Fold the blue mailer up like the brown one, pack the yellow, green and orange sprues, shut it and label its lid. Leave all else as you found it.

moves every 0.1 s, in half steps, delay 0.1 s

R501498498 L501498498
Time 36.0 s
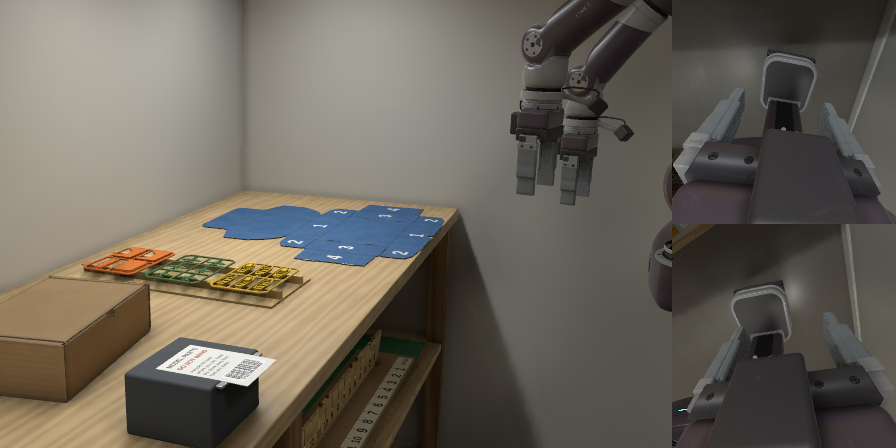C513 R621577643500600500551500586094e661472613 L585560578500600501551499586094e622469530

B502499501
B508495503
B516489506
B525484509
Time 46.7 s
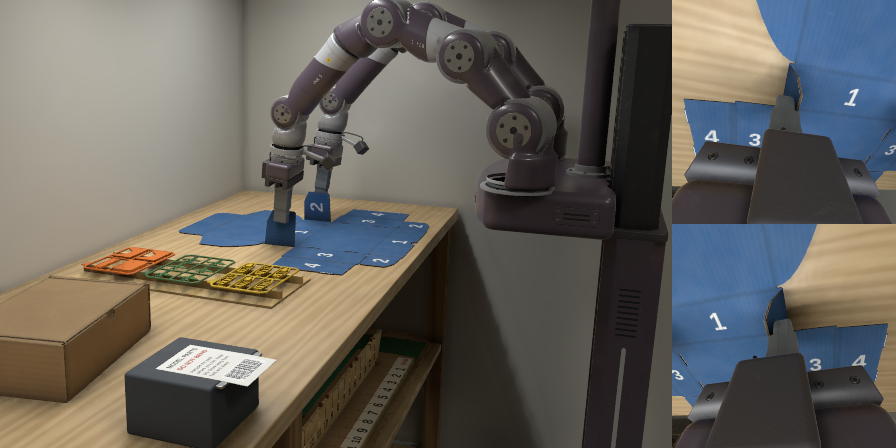C513 R490596714485599495528509596000e548494705 L473596661491599513531490595000e525495630

R492532462496500496500 L513532536500500496500
R492534471496500491500 L511536528498500490500
R495536478495500488500 L508536520497500487500
R496532485497500487500 L504532513497500487500
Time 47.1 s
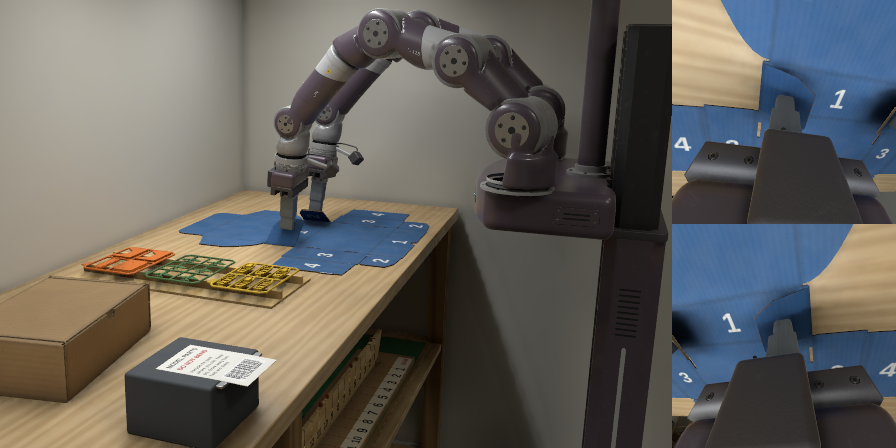C513 R488602708489599493529510595000e545499702 L475602667495599512530490595000e524500634

R499522493501500489500 L504522506493500492500
R502512496506500492500 L502512501490500497500
R503508499504500496500 L503504499494500499500
R503500499503500499500 L503498499499500502500
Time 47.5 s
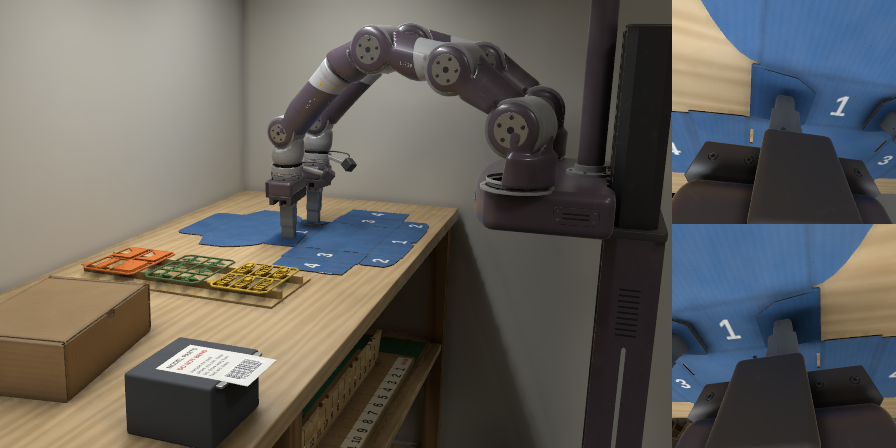C513 R487606706497600494529506595000e541505701 L476607669501600507530493595000e521507637

R502466501500500513500 L500464496508500511500
R504426506499500524500 L499424493514500521500
R513402515504500520500 L501402480509500518500
R528412525506500505510 L509410464498500508510
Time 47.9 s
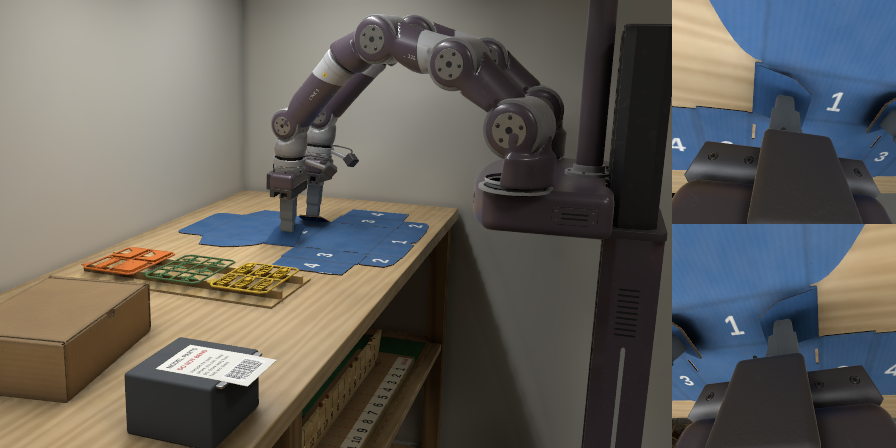C513 R487597707487599494529509595000e548493701 L475597668492599513530490595000e527494633

R554448536504500493508 L526446439494500495508
R583480544498500486504 L544480417493500487500
R601498548495500484500 L556500401493500483503
R607504551495500484540 L558504397495500484540
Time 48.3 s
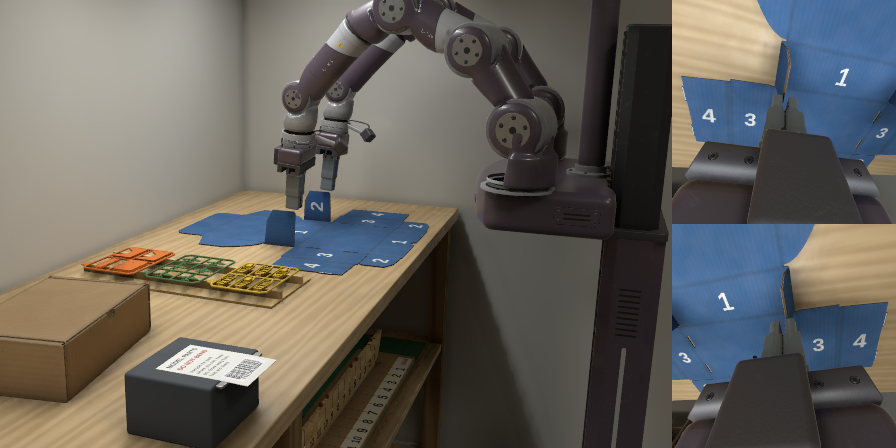C513 R500588714491600495529507596010e557484705 L481588655495599509530493595007e532485625

R598516560496500489540 L545516397496500489540
R578526563500500496512 L528526404498500495512
R546520543 L513520437
R519508516 L506508474
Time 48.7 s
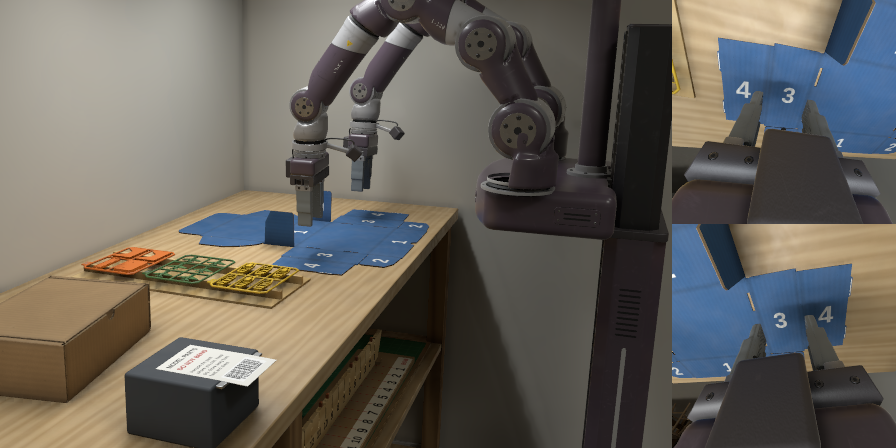C513 R518592726497600493529507595051e562483712 L489592635501600508529492595051e532483616

R505500503501500498500
hold
hold
hold
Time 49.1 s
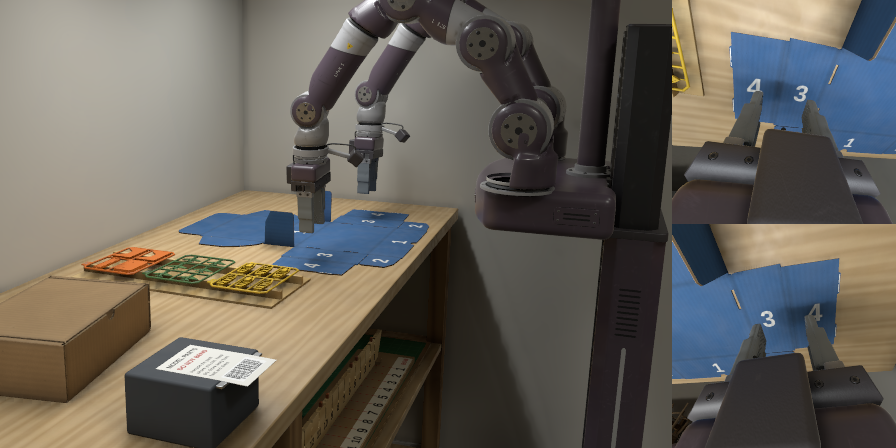C513 R519592727497600494529507595051e562483713 L489592634502600507529493595051e532483616

L500500500
hold
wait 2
R528514529500500500540 L504516460500500500540
R548528555500500500540 L507530428500500500540
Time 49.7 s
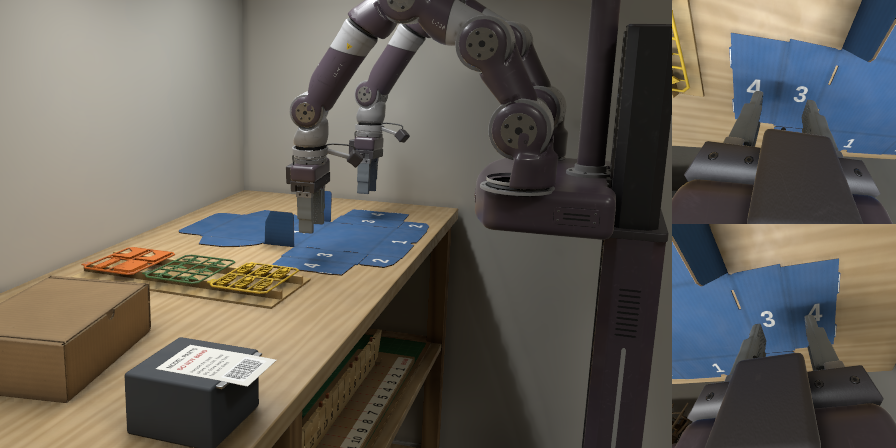C513 R519592728497600494529507595051e562483714 L489593633502600507530493595051e531483615

R540524545500500500540 L507524441500500500540
R518510518501500498510 L505508476500500500513
L501500494
hold
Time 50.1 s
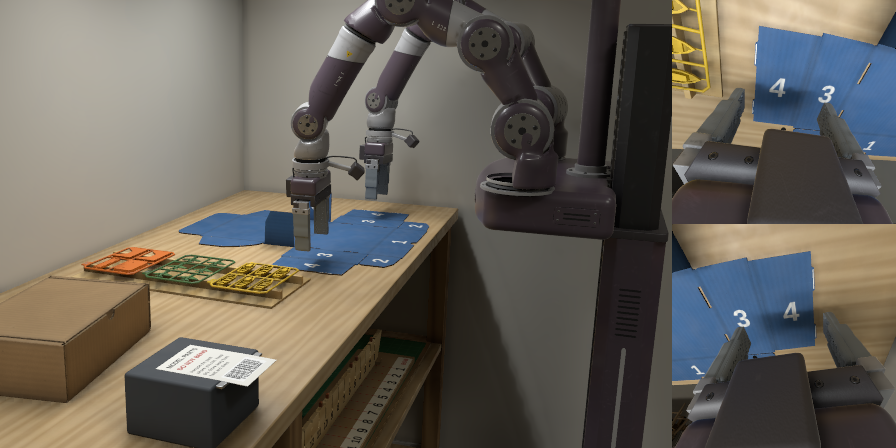C513 R525597735498600493529507595094e563485718 L490597623502600508530492595094e530485611

hold
hold
R504526502 L500528500
R503554504 L498554499
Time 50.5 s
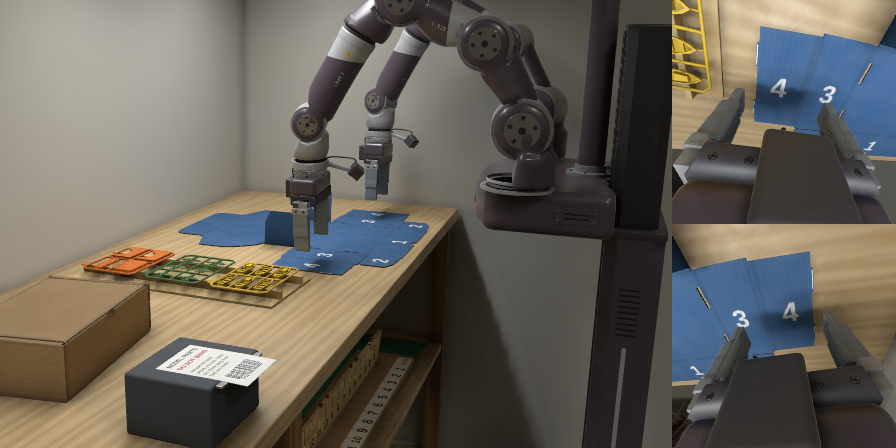C513 R525598736498600494529506595094e562486719 L490599623502600507529492595094e529486611

R501562503 L500560500
R500546500 L500546500
R501522494 L504524504
R502504487 L506506510
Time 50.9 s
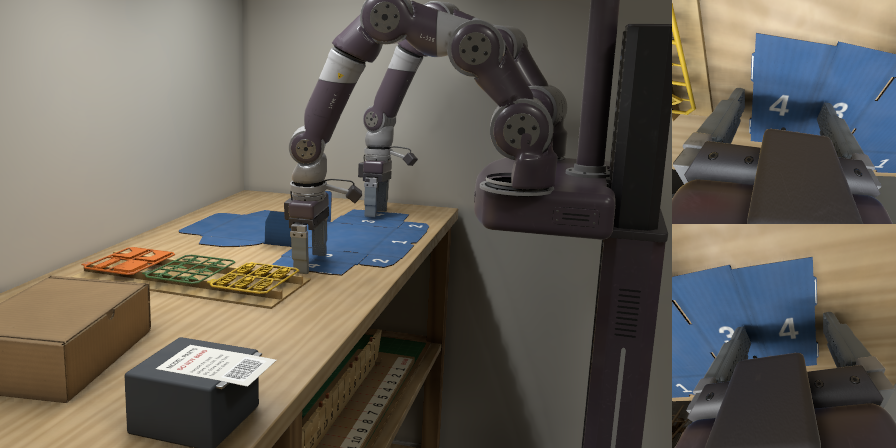C513 R525608736498600494529506595094e558492721 L489608624502600507529493595094e524492612

R499502484499500502500 L508504515
R496502485 L507504517
R496502489
L504502509
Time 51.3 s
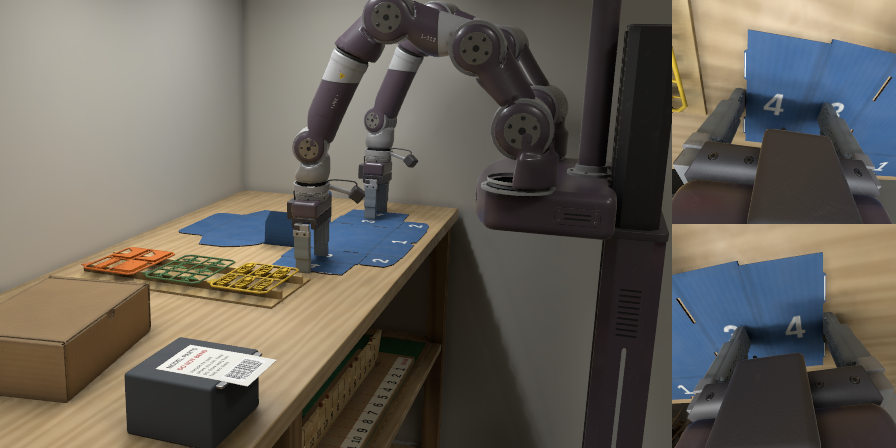C513 R525608734498600495530506595094e558492720 L490609625501600506529494595094e525492614

R500500496497500501500 L504502506
hold
L504500506
R498492495 L504494506
R499484493 L504486506
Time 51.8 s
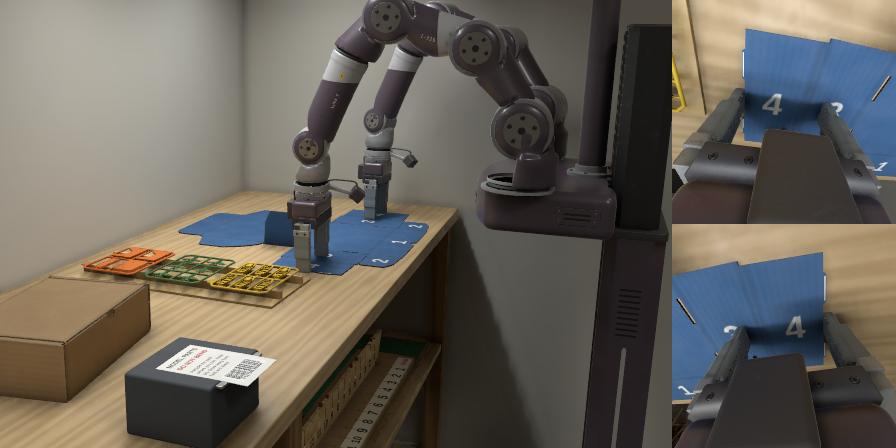C513 R525608734498600495530505595094e558492719 L490609625501600506529494595094e525492614

R500476491 L505476507
R500472487 L507472508
R497468483 L509470513
R496468480 L506468519503500499500
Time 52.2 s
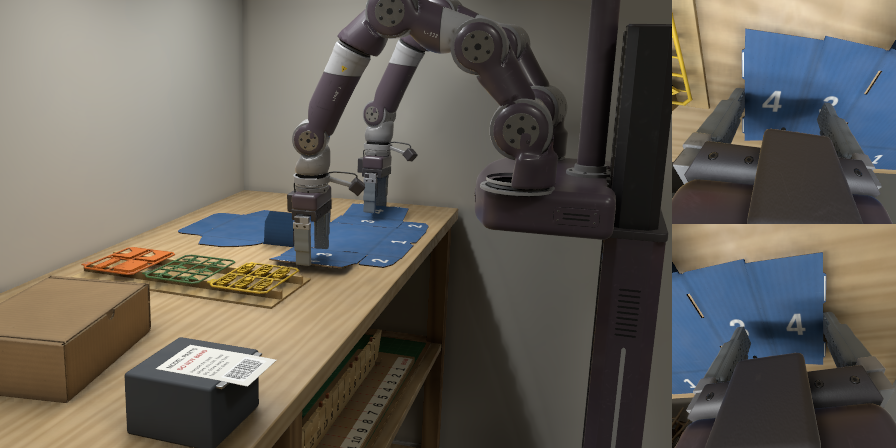C513 R524602733498600495530505595094e560488718 L490603626501600506530494595094e527488614

R495468475 L509468522
R494470472 L509470527
R493474470 L510474529
R493480470 L510478529
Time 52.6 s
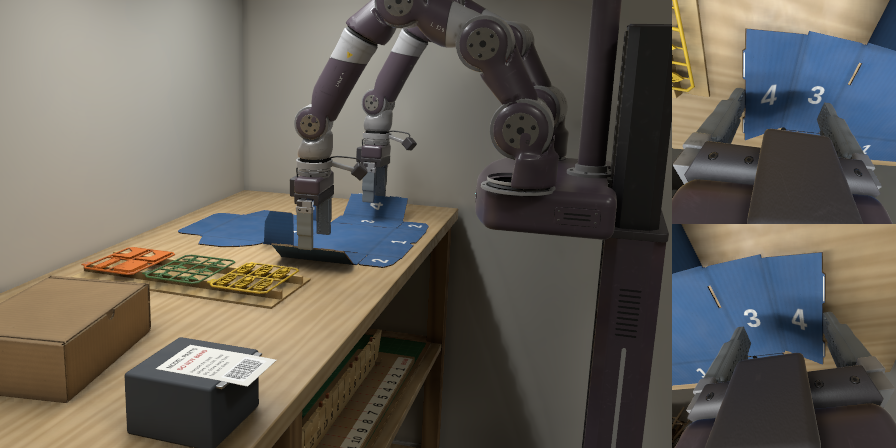C513 R523596729498600496530504595094e562484714 L491597630501600505529495595094e531484615

R495490478 L509488522
R498498490 L505498512
R505496512 L499494488
R516486526 L496486471
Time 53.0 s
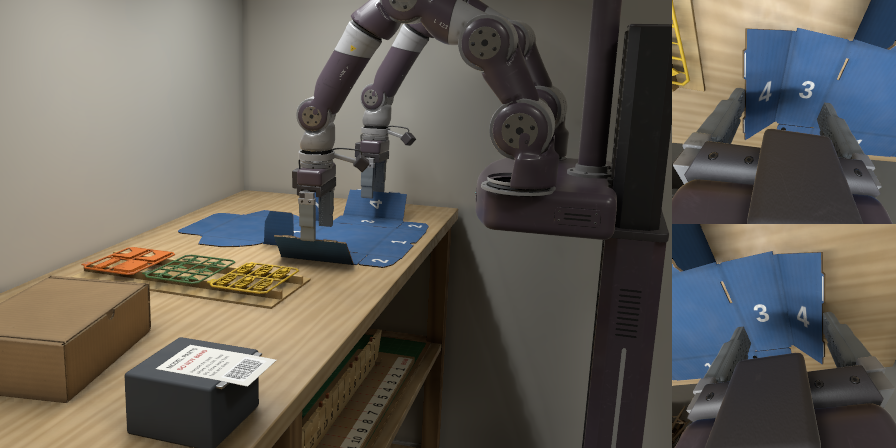C513 R523594727498600496530505595094e562483712 L492595631501600505529495595094e532483616

R536474513 L521474470
R558470486500500500460 L558472478502500501460
R578482474503500499460 L580482475497500501460
R587498478505500498460 L582498465493500501460
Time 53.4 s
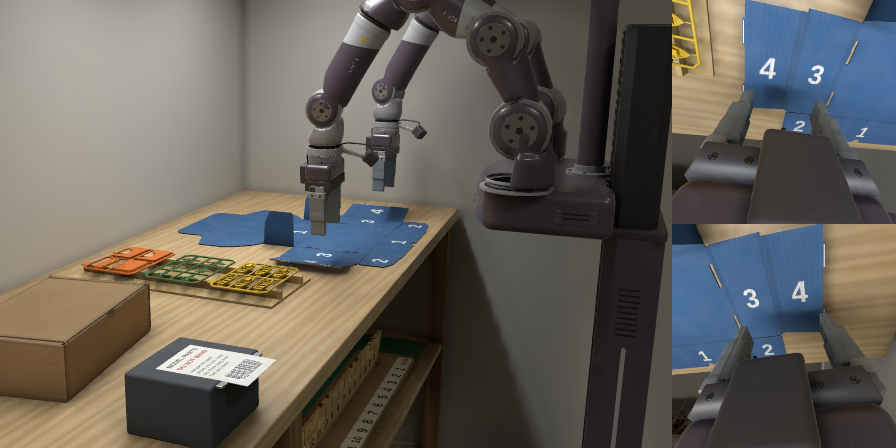C513 R531590728498600495530506595071e568478713 L498590626501600507530493595058e537479612

R588510486508500497460 L580510461493500501460
R582518487509500496460 L576520464493500501466e521486495
R558546486506500496476 L555548478493500501500
R531570487 L532570494
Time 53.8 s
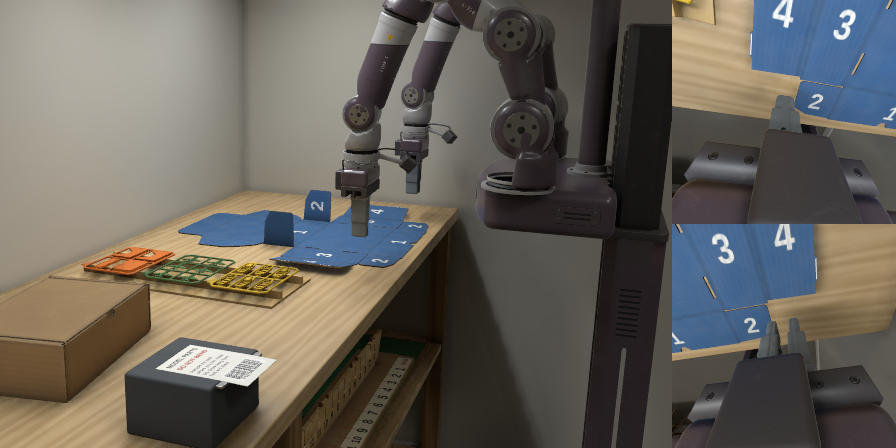C513 R549595725499600500530500595000e574475711 L515595619499600501529499596000e543475611

R511556492 L513556500
R502520496
R501500498
hold
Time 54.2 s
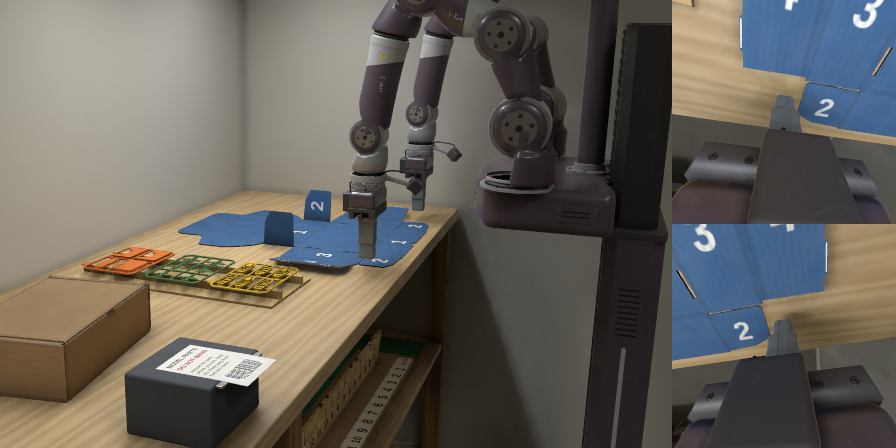C513 R550602724500600500530500595000e570479713 L517603619500600500529500596000e539480612

hold
hold
L497500501
R500498500
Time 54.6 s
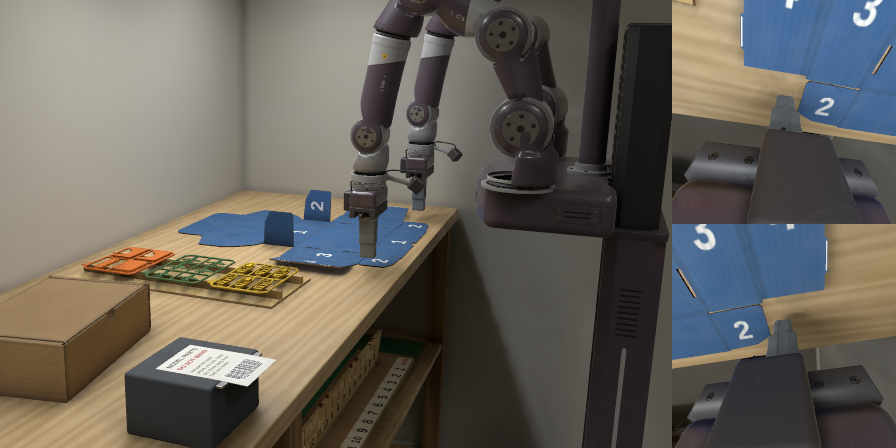C513 R550602724500600500530500595000e570479713 L516603619500600500529500596000e539480612

hold
hold
hold
R501512498 L502512501
R500526496 L503526504
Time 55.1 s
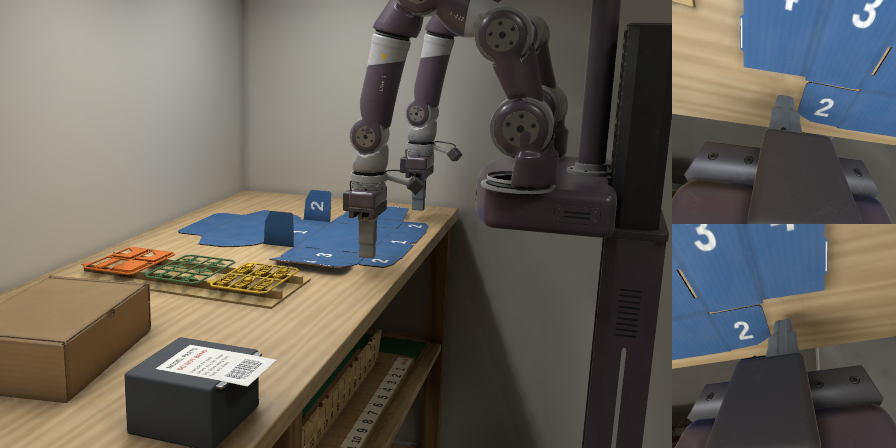C513 R550603724500600500530500595000e569480713 L516604619500600500529500596000e538481613

R500532496 L503532504
R500530496 L504528504
R500518491 L506518510
R499506484 L506506514
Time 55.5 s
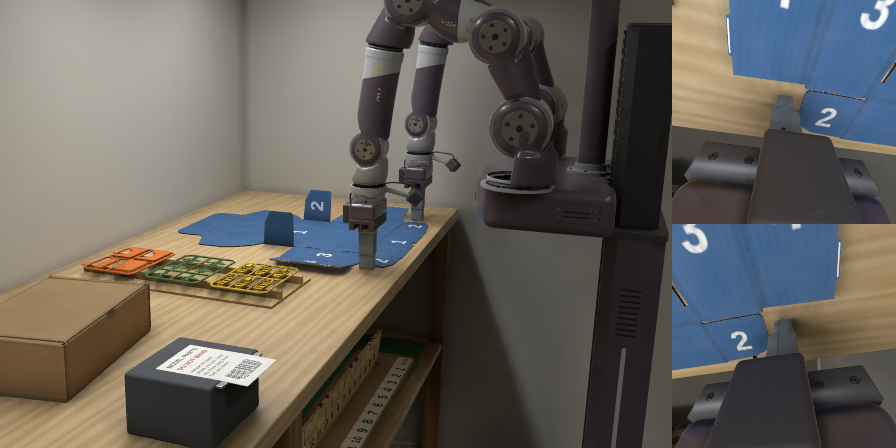C513 R549609723500600500530500595000e565485714 L517609620500600500529500596000e534485615

R498498481 L507500517
R497498483 L507500517
R498498490
hold
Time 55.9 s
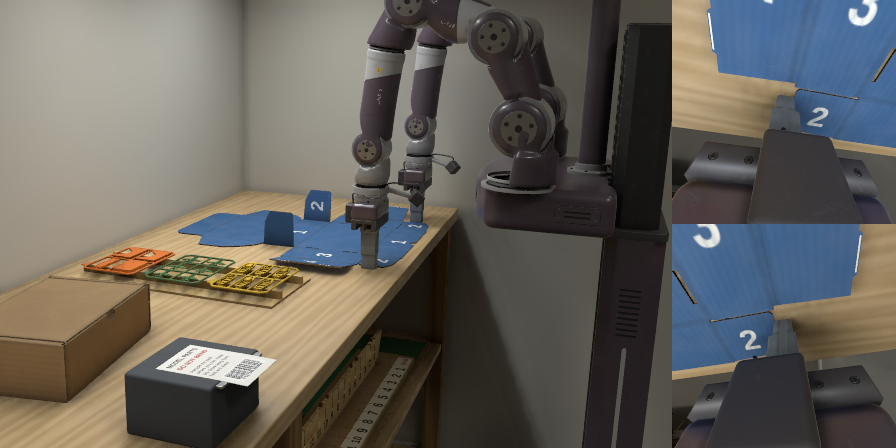C513 R549609720500600501530499595000e564485712 L518609623500600500529500596000e535485617

hold
R500492496 L503492504
R499484493 L502484505
R500472491 L504472506
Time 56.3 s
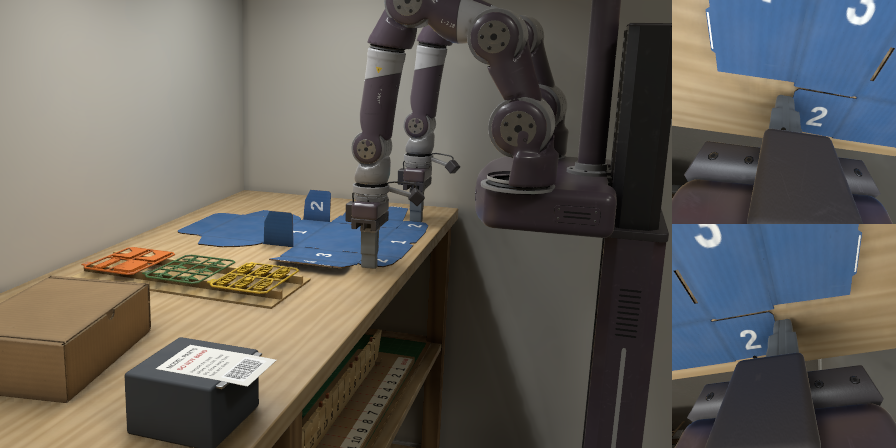C513 R548607720500600501530499595000e565483712 L518608623500600500529500596000e536484617

R497462487 L505462512
R496454480 L507454517
R495456478 L508456520
R499488493 L504486506
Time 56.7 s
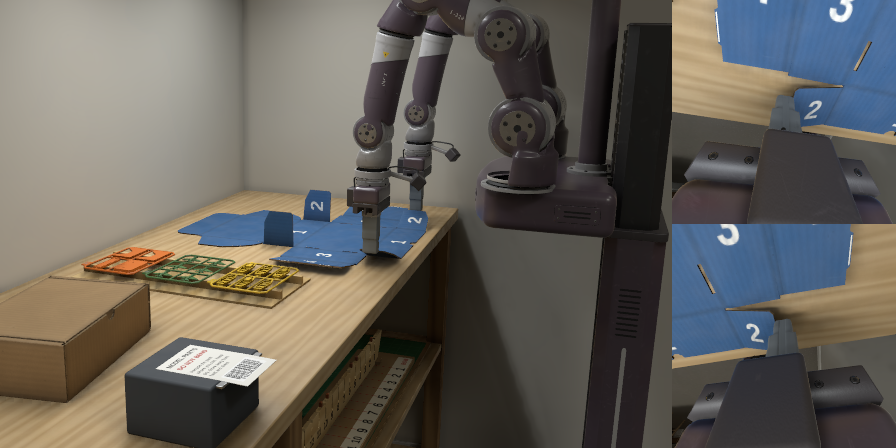C513 R548599717500600501530499595000e570477707 L519600625500600500530500596000e542478616

R504522511 L498520490
R508538520 L495538479
R506538519 L494538481
R505530512 L497530487
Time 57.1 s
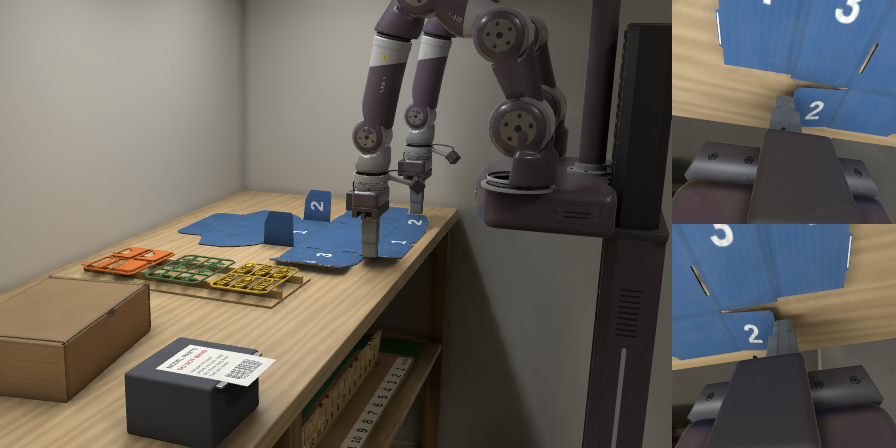C513 R549604720500600500530500595000e568480710 L518605623500600500530500596000e539481616

R504524502 L503522495
R502512492 L504512504
R497498487 L505498512
R498478486499500497500 L504480513499500497500
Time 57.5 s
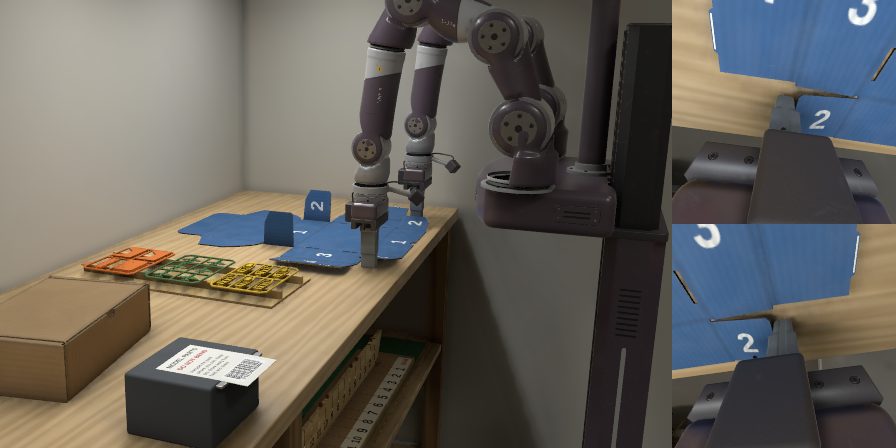C513 R549608720500600500530500595000e565484712 L518609623500600500529500596000e535484617

R497466483497500492500 L504466511497500492500
R493464470497500492500 L502464501497500492500
R486470455497500492500 L498468490499500493500
R486476448496500494500 L496476480499500493500
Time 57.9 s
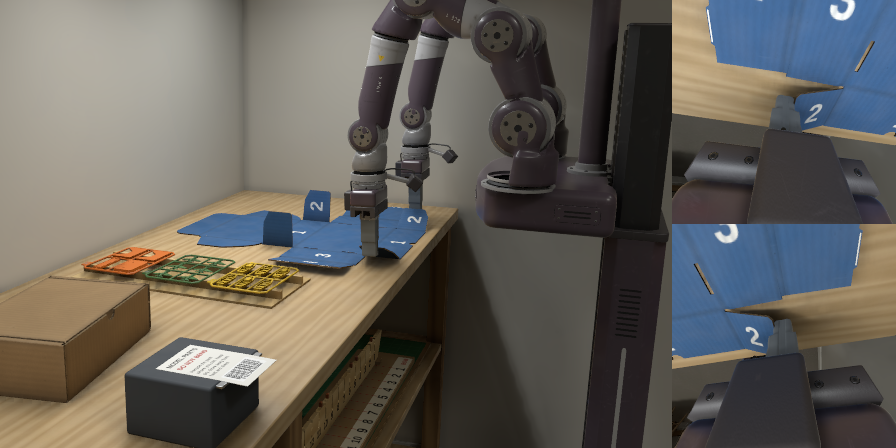C513 R547601714505600499530499595000e567479706 L518602623505600499530500595000e539480616

R486480448496500494500 L496480480499500493500
R486474448497500492500 L504474504497500492500
R485468445496500491500 L514466534497500492500
R484476443491500496500 L518474554504498493500
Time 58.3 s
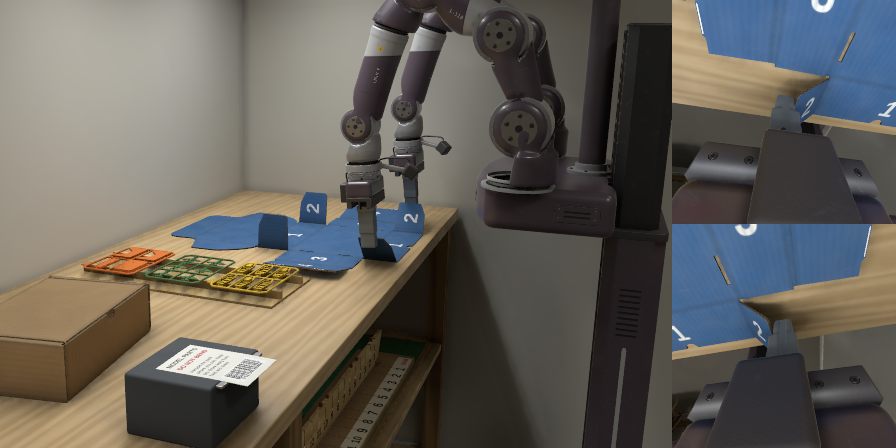C513 R544596703511599498530499595000e567477699 L518597624510599497530500595000e541477616

R484488443487500503500 L520486559510498494500
R484500443486502506500 L519500556514498494500
R486508446487502504500 L519508552513498496500
R486518451490502502500 L517518546510498498500
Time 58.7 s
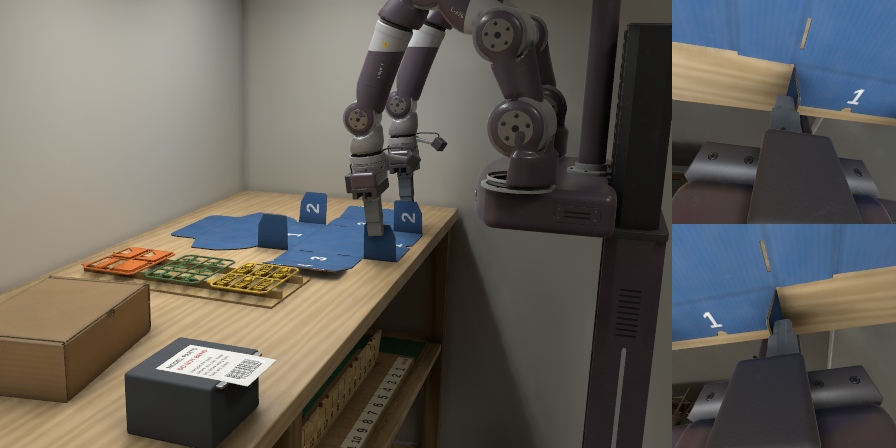C513 R540595692509599489531508595000e566477695 L522596636514599505529492595000e542478620

R488526456495500502500 L516524544
R491532464499500506500 L513532536504500504500
R494536472501500512500 L513536529504500509500
R496534480503500513500 L508536520505500512500
